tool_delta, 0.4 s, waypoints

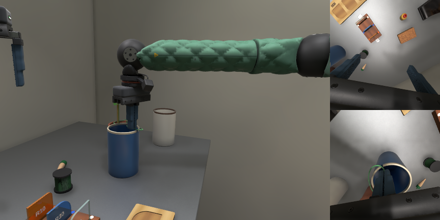R -93 194 611, 0 100 1, -64 0 -77, 1. L -323 45 360, 0 100 0, -90 0 -44, 110. Camera 357, 1 23 97, 100 -5 0

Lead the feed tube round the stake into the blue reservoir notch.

R500500505500500500499 L500500500500500500500
